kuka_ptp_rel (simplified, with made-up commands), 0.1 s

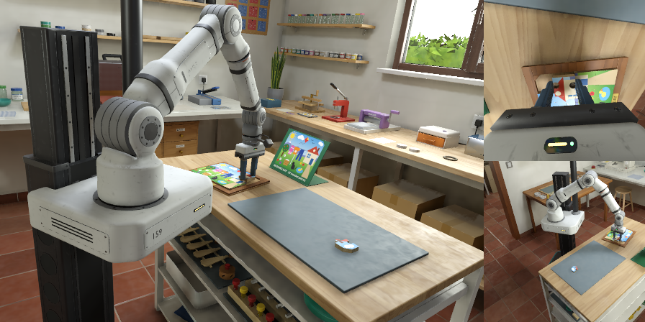R joints -88 49 96 1 35 104, 79 570 41, -1 0 -100, -29 -96 0, 43. Torso joints 525. Base. Camera 617 -569 507, -42 85 -31, 88 47 8

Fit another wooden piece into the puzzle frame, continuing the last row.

PTP_REL {A1 -0.01, A2 0.08, A3 0.03, A4 0.00, A5 -0.13, A6 0.01}
GRIP(33.1)
